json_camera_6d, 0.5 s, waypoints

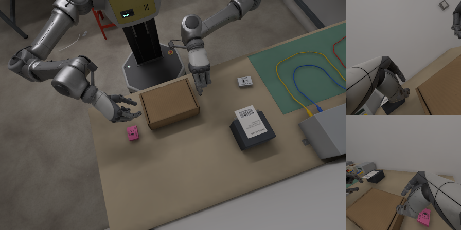R -137 -25 692, 68 1 73, 42 81 -40, 16, tips 15 27 134, 17 73 135, 7 47 80, -11 43 71. L 100 -95 709, 19 84 50, -9 -50 86, 11, tips 16 -32 133, 17 -70 135, 7 -47 79, -11 -43 71. Base. Camera 765, -9 -35 -93
{"right": {"position": [-0.137, -0.025, 0.692], "rotation": [0.595, -0.585, -0.551, 0.424, 0.811, -0.403], "gripper": 0.016, "thumb": [0.015, 0.027, 0.134], "index": [0.017, 0.073, 0.135], "middle": [0.007, 0.047, 0.080], "ring": [-0.011, 0.043, 0.071]}, "left": {"position": [0.100, -0.095, 0.709], "rotation": [-0.979, 0.205, 0.017, -0.089, -0.497, 0.863], "gripper": 0.011, "thumb": [0.016, -0.032, 0.133], "index": [0.017, -0.070, 0.135], "middle": [0.007, -0.047, 0.079], "ring": [-0.011, -0.043, 0.071]}, "base": [0.000, 0.000, 0.000]}

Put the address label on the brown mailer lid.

{"right": {"position": [-0.137, -0.023, 0.693], "rotation": [0.595, -0.583, -0.553, 0.424, 0.812, -0.401], "gripper": 0.014, "thumb": [0.015, 0.029, 0.134], "index": [0.016, 0.072, 0.135], "middle": [0.007, 0.047, 0.080], "ring": [-0.011, 0.043, 0.071]}, "left": {"position": [0.224, -0.063, 0.707], "rotation": [-0.954, 0.300, -0.021, -0.136, -0.366, 0.921], "gripper": 0.014, "thumb": [0.015, -0.029, 0.134], "index": [0.016, -0.072, 0.136], "middle": [0.007, -0.047, 0.081], "ring": [-0.011, -0.043, 0.071]}, "base": [0.000, 0.000, 0.000]}
